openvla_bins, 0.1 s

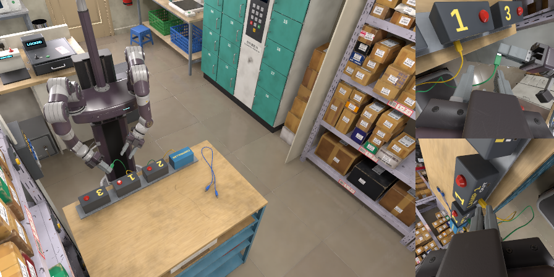R -550 177 1560, 65 63 42, -74 40 55, 7. L -460 92 1587, -52 84 11, -78 -42 -46, 40. Base. Camera 1358, 5 -71 -70

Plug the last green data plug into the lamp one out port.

128 128 128 128 128 128 0 121 133 129 129 129 141 108 128 128 128
